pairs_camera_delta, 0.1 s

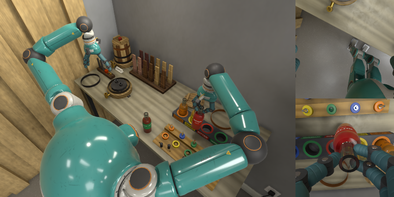R 267 55 839, 3 67 74, -71 -50 49, 13, tips 0 -13 145, 12 20 146, -12 15 146. L -279 -179 955, 5 69 72, 94 20 -26, 126, tips 0 75 145, 12 -74 147, -12 -74 147. Base. Camera 1726, -5 -69 -72

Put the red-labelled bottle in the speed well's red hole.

R: position x=+50 y=+9 z=+10 rotation rx=+0.0 ry=+0.2 rz=-0.1 grip=-13 thumb thumb_x=+0 thumb_y=+21 thumb_z=-11 index index_x=+0 index_y=-19 index_z=-7 middle middle_x=+0 middle_y=-17 middle_z=-7 | L: position x=+0 y=+0 z=+0 | base forward=+0 left=+0 turn_left=+0.0
